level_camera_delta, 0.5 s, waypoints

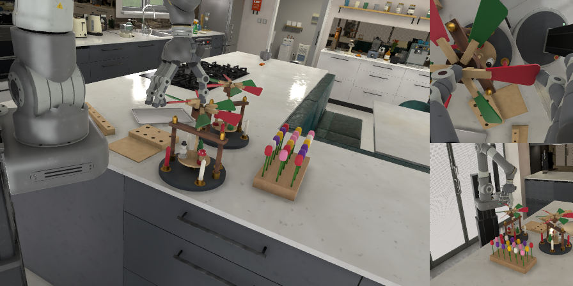R -59 284 889, 11 98 -16, -82 0 -57, 113, tips 0 -71 176, 30 101 174, 0 65 178, -30 96 176. Base. Camera 569, 6 43 90, 99 -14 0

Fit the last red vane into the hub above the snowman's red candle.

R496514501501499494486t500518501i500500500m500472499r500500500 B500500501
